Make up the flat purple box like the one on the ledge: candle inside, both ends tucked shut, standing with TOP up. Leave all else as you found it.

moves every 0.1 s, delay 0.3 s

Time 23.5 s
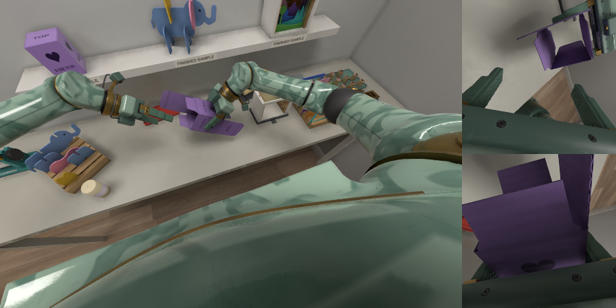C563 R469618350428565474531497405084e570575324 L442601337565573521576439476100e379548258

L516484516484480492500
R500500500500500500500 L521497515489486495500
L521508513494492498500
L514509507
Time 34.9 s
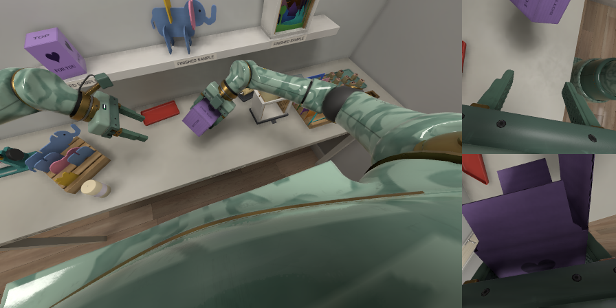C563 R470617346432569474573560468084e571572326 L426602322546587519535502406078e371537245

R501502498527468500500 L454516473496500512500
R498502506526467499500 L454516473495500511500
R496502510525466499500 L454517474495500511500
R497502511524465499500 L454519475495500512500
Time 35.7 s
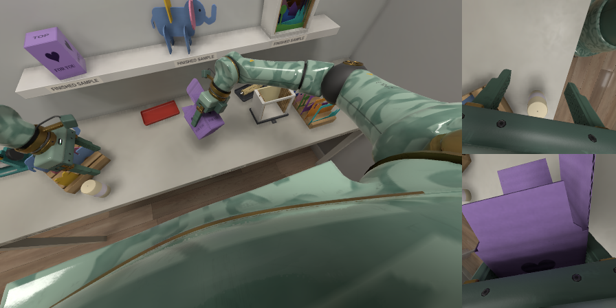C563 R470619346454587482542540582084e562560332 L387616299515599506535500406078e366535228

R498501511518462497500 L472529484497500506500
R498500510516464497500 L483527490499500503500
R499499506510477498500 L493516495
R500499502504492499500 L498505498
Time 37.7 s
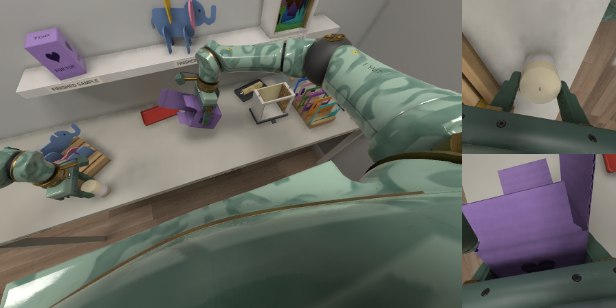C563 R468620354471595489463500593084e550552335 L369643287500600500536500407052e366544230

hold
L502491500
L505476502
L512462508500498500500
L520457511500496499500
R501500499 L526459516502496497500
L530463520504496494500
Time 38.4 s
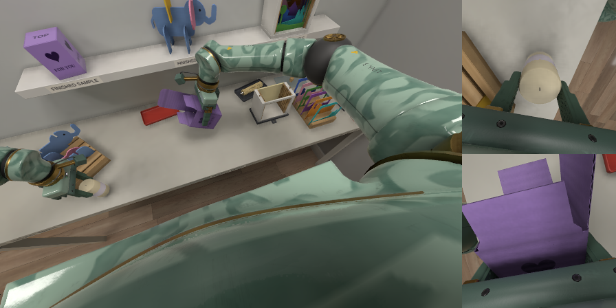C563 R468620354472595489463500593084e551552335 L371637287500600500537500407052e366540227

L535468523507496489500
L539471525510496484500e500496500
L541473525512496482500e500499499
L542475527512496482500e500502500
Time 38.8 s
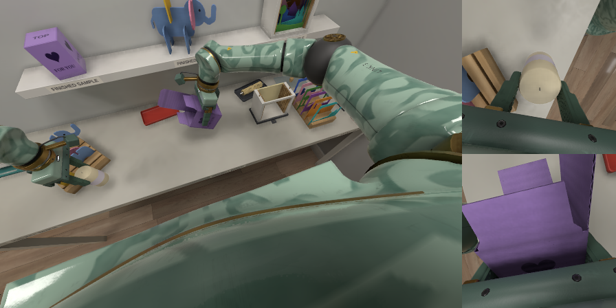C563 R468620354471595489463500593084e551552335 L382620295506600505542502409052e366536227

L543478528512498482500
L543480529513500482500
L543481528513500482500
L544482528513500482500
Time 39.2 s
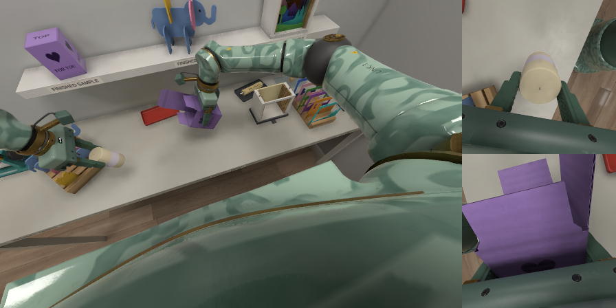C563 R468621354471595489463500593084e551552335 L400609307530593522548505413052e366536228

L545484529513500482500
R500500500 L544487529513499482500
L543489529513499482500
L542491528512500484500
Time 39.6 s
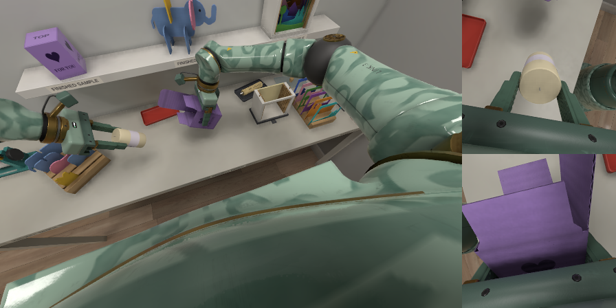C563 R468621354471595489463500593084e551552335 L419601320552576538550509414052e367542233

L536496524509500489500e511519521
L527501518505499494500e510512519
L515502510502499497500e506506511
hold
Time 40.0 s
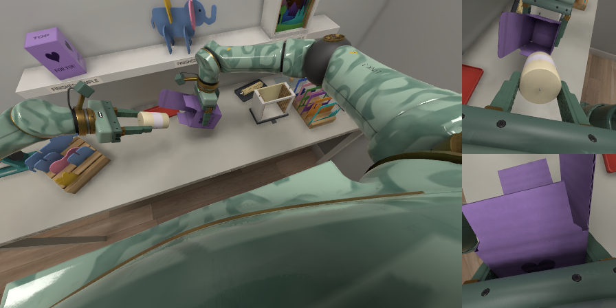C563 R468621354471595489463500593084e550552335 L438597332568554549552511415052e371551242

hold
hold
L506505506501501502500
L512510513501502504500
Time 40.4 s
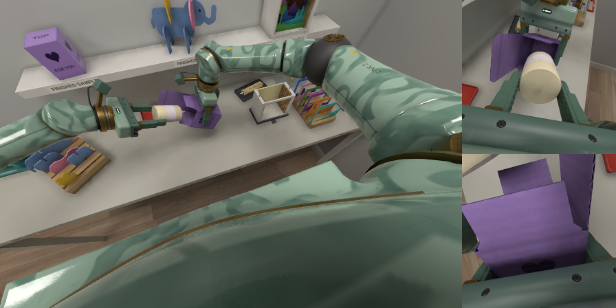C563 R468621354471595489463500593084e550552335 L443598336570550551553511416052e373552244

L516512515
L517512514
L516513512
L515513510
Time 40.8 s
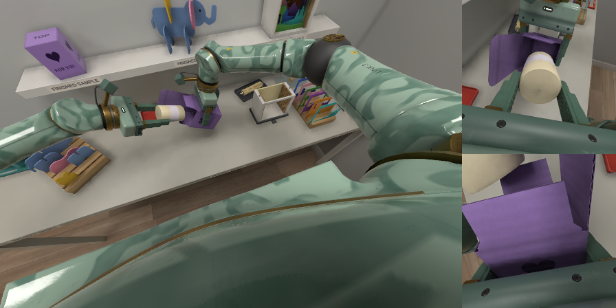C563 R468621354471595489463500593084e550552335 L446601340569552550551514415052e376554251

L514513509
L512513509
L509513507
L506511505500500501510
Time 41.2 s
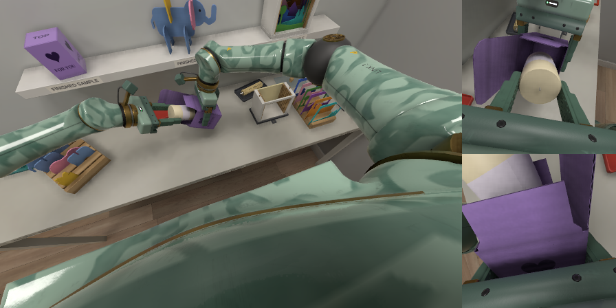C563 R468621354472595489463500593084e550552335 L453607345569553550551514415052e381558257

L503506502500500501507
L501501500500500500500
L499499499
L497497497
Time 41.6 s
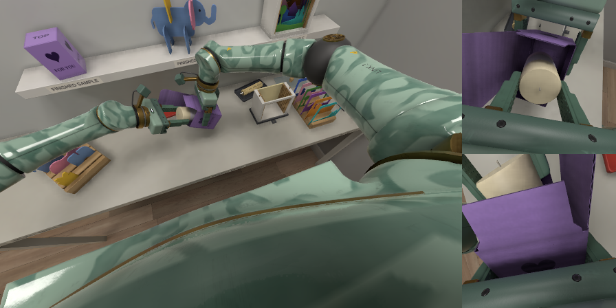C563 R468621354472595489463500593084e550552335 L457612348568553550551514415062e384561260

R499500499500500501500 L494491494498499499500
R499500499499500503500 L491484492495497498500
R499501499497499506500 L491482493484492495500
R498501499496499508500 L494483495473487492500
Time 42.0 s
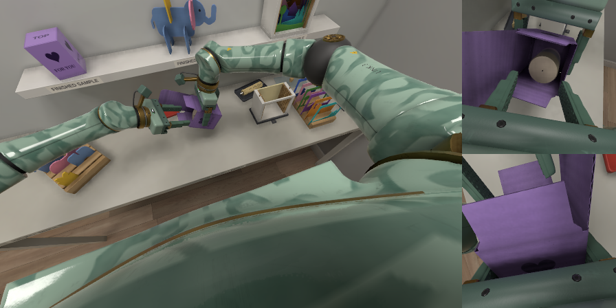C563 R468621354471595489463500593084e550552335 L456611347569553550551514415059e383559259

R497502499496499509500 L498486498466482490500
R497502498496500509500 L501489500462478490508
R497502498496500509500 L502492501461475490500e511470520
R497501498497499509500 L504494502462474491526
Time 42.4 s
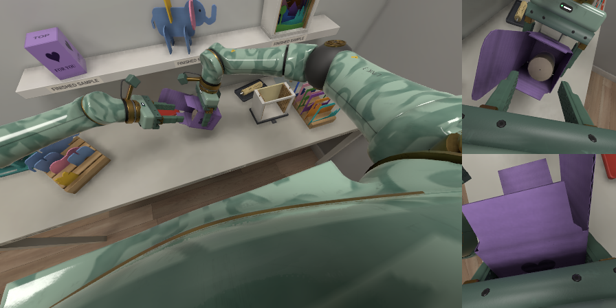C563 R467622353463591484462501593084e553556334 L452604345567560544563485424059e381548261

R497501498497499508500 L503496503463472492500
R497501498497500507500 L502497504465471493513
R498500499497500506500 L501498504471473495500
R499500499498500504500 L500498504478478496500
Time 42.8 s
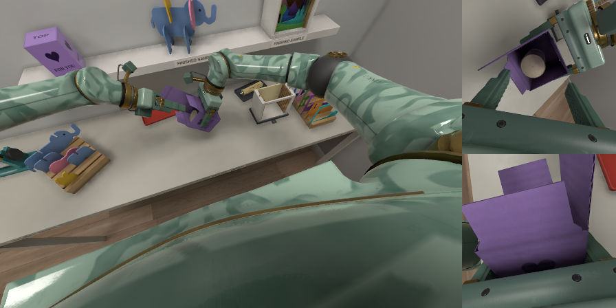C563 R465622352451585479461501592084e556561332 L453601346563572530578443474085e386537269

L500499502488488498500
hold
hold
hold
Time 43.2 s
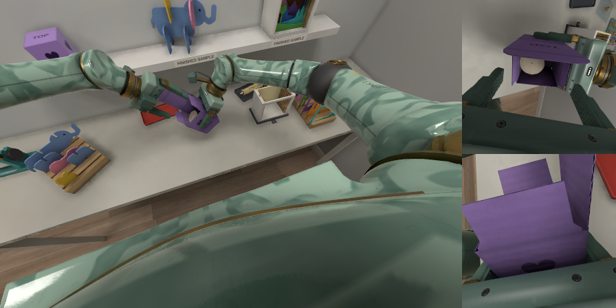C563 R464623352445580475461502592084e557563331 L453600348559578523573437527098e391533274

L500499500
hold
R500498499
hold
hold
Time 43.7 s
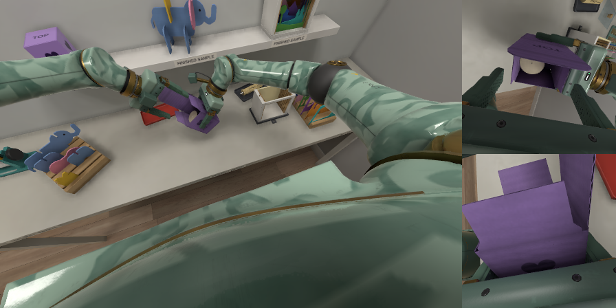C563 R465623352445580476461502592084e557563332 L453600348558578522573437528098e391533274

hold
L505504502500499499500
L509509504
L511513504499499499500
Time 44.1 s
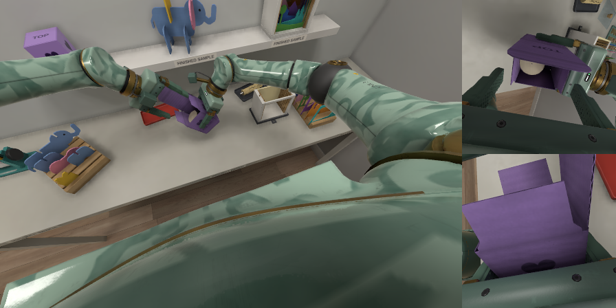C563 R464623352445580476461502592084e557563332 L453600348559578522573437528098e391533274

L510513504500500499460
L508510503500500500460
L504505502500500500460
L503504500500500500490
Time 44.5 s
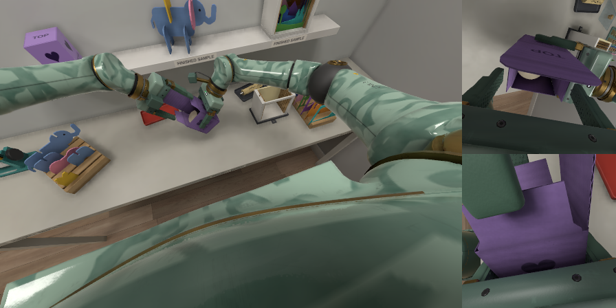C563 R464623352445580476461502592084e557563331 L457605350560577522571436529087e394537276

L504504500500500500490
L505506501500500500490
L506507502501500500490
L508509502501500500484
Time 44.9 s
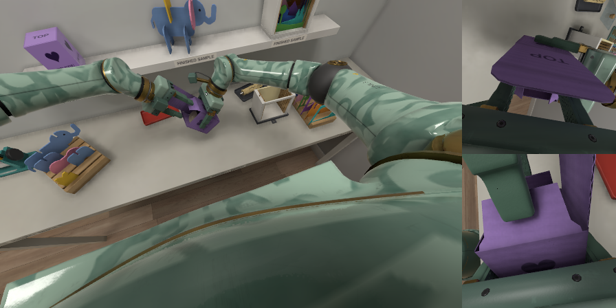C563 R465623352445580476461502592084e557563332 L459608350560577522571436529049e396538278

L509510502
L507508502
L504505501
hold
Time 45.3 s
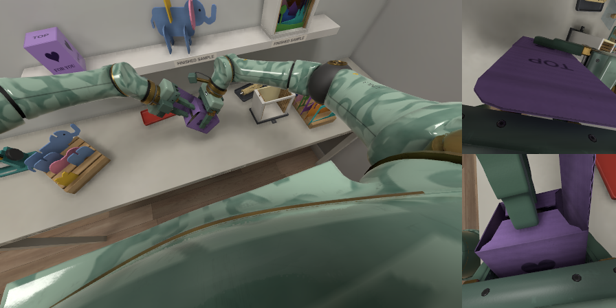C563 R465623352445580476461502592084e557563332 L462611352560577523571436529032e398541279

L499498498
L493490495
L487481492501501501503
L485478491507508503500
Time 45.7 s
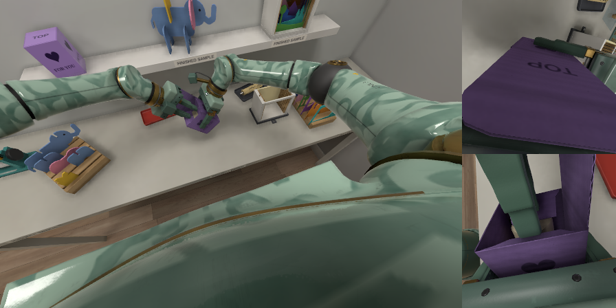C563 R465623352445580476461502592084e557563332 L462612352560577523571436529032e399542279

L487479491514517506500
L488481493519524508500
L488482494523528509505
L489484494524530510500
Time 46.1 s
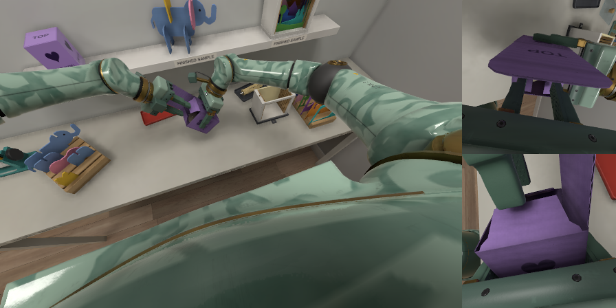C563 R464623352445580476461502592084e557563332 L457604348559578523577438513035e393536275

L489484494524530510500
L489483494524530510500
L489483495524530510505
L489483495524530510500
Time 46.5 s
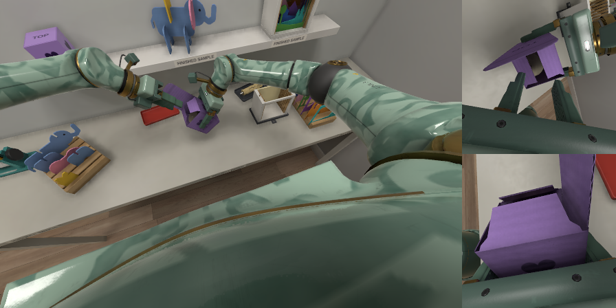C563 R464623352445580476461502592084e557563332 L452597346558578525579455458040e387534270

L489484496523529510500
L488487505520523509500
L487492516516516507500
L490499527510507504500e510502511
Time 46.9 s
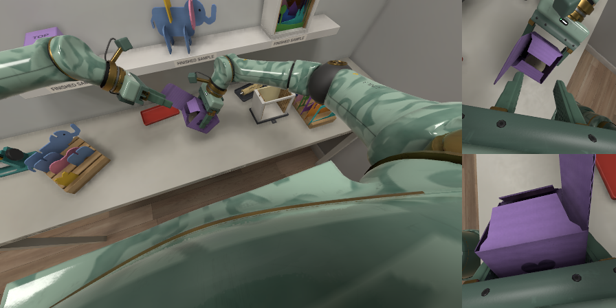C563 R464623352445580476461502592084e557563332 L447590344557577527554489417045e383532266

L495507530505500502500
L507514519503498501500
L517519503502498501500
L520518488
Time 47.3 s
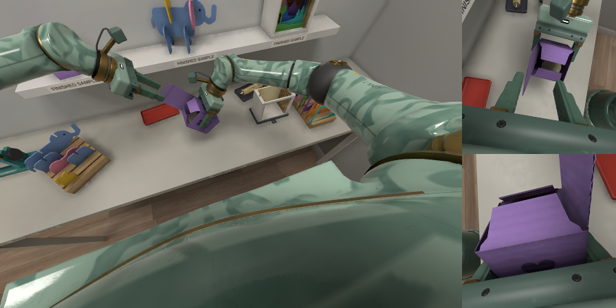C563 R464623352445580476461502592084e557563332 L442589354556577532542506410045e387533269

L519513480500500500500
L519511478499501499500
L520511478498502499500
L520513480497503499500
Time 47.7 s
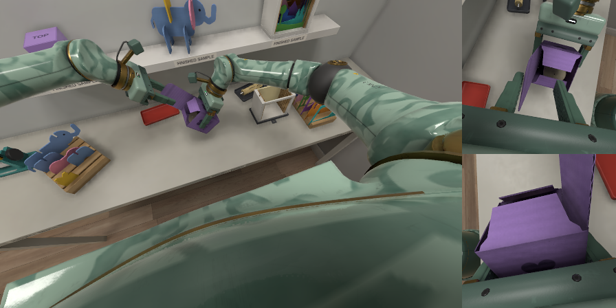C563 R464623352445580476461502592084e557563332 L450596351554577534544508410045e387536270

L521516483496504498500
L522518487495504498500
L520518492495503498500
L512512496497502499500
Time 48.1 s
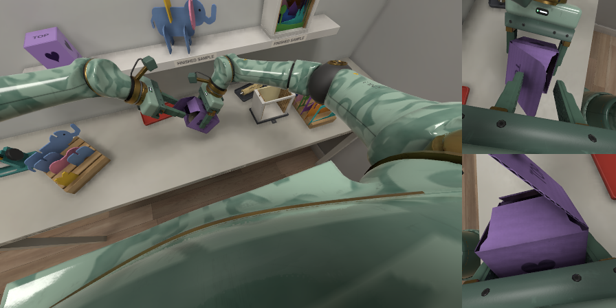C563 R464623352445580476461502592084e557563332 L459603343557577528540504408045e388538271

hold
hold
hold
L499501502
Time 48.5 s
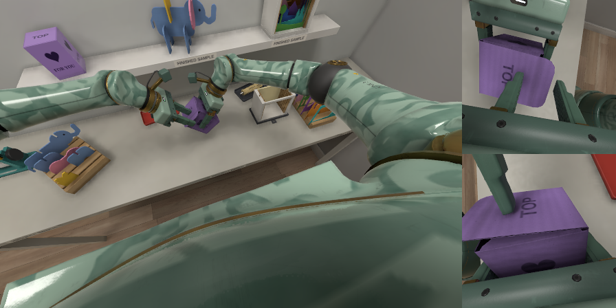C563 R464623352445580476461502592084e557563331 L464608341559577523537499407045e391542273

L499503504501500501500
L499503505503498502500
L499502506506495503500
L499501505509492504500
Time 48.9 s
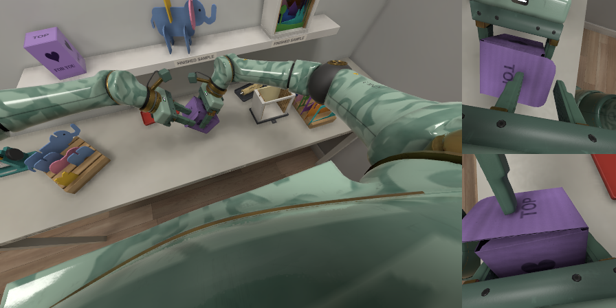C563 R464623352445580476461502592084e557563332 L464608342559577523537499407045e391542273

L499501503511491504500
L499500503511491504500
R501499497 L499500503510491504500e503485503
L498498504507493503500
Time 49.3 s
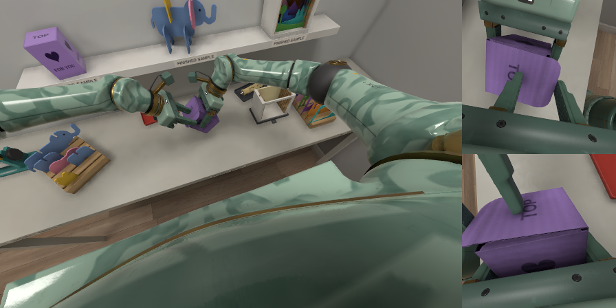C563 R464623353445580476462502593084e557563332 L464610344552577538546512412046e391538273

L496497505504496502500
L494496504500500500500
L494495503497503499500
R500499499500499501500 L494495504495504499500e503490502
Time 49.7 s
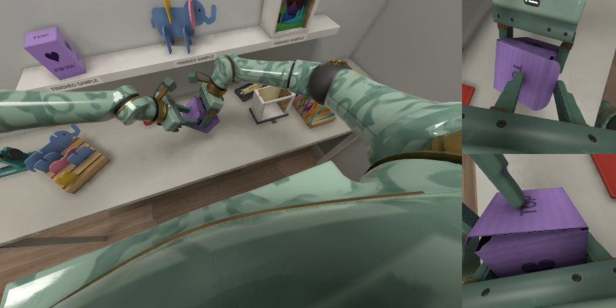C563 R465623352445580476462502592084e557563332 L463609345545574550553523419045e391535274

L496496505496504498500e501500501
L498498504496504498500e500505500
L498500504496503498500e501509501
R500498499 L500501503496503498500
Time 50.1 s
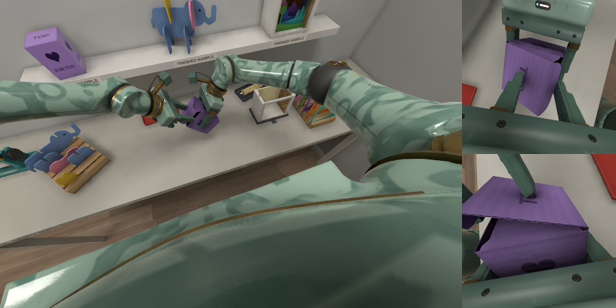C563 R464623352445580475461502592084e557563331 L460607347549576544549517415045e392532274

L502502500496504498500
L503502499495505499500
L503503498494506498500
L503502498494506497500
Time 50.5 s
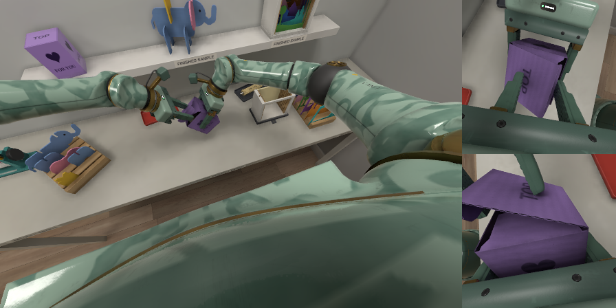C563 R465624352445580475462502592084e557564331 L460608348553577536545511411045e392536275

L503502497495505497500
L504502496495505498500
L505502495494505498500
L505501493495504498500
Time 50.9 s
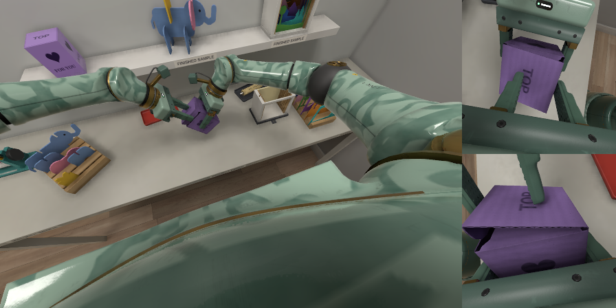C563 R465623352445580475461502592084e557564331 L461609347558577525538501408045e393541275

L506502489497503499500
L507502487
L507502488
L505502492
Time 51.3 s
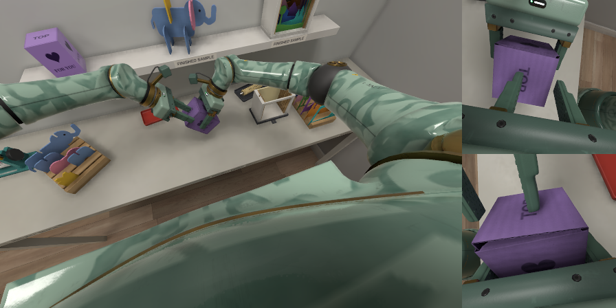C563 R465623352445580475460501592084e557564331 L463610345561577517533495406045e395542276

L502501496
L498497497500499500500
L494492497502498501500
L490488498503497501500
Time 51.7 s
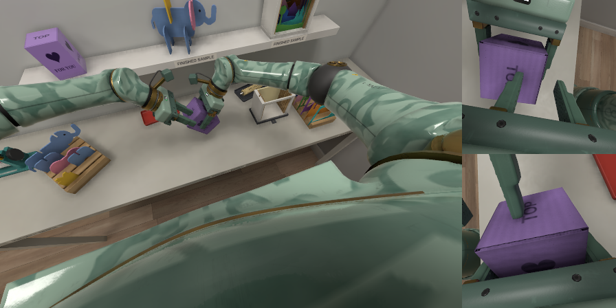C563 R465623352445580475460501592084e557564331 L464610342561577517532495406045e394542276

L490487498503497501500
L494492498
hold
hold
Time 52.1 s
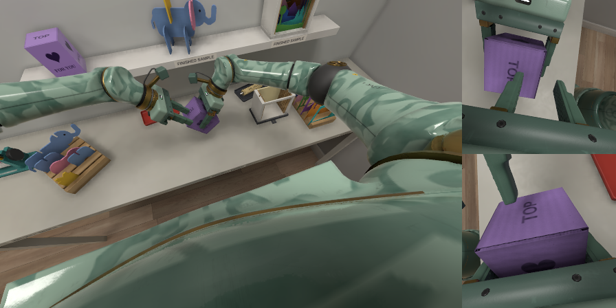C563 R465623352445580475461502592084e557564332 L461606341559577522536498407045e390538273

hold
R501506499499505509500 L489494495500500500513
R501512498498510518500 L477487491500500500529
R501514498497512522500 L470483488
R501514499497512522500 L467482487501500500516
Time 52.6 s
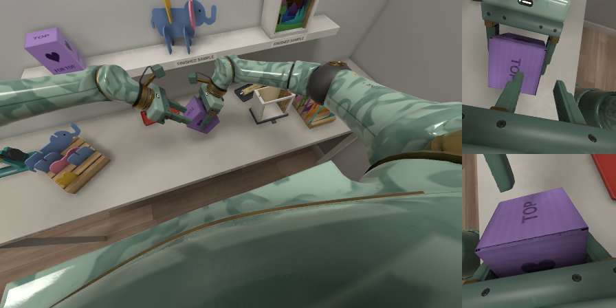C563 R464623352443579476462501592084e559566330 L460605341559578522536499407045e388537271

R500515500497512523500 L465482486
R499515501496512523500 L466482486500501500511
R499515501496511522500 L470484488
R500516501496510521500 L475487490499500500500e490490483
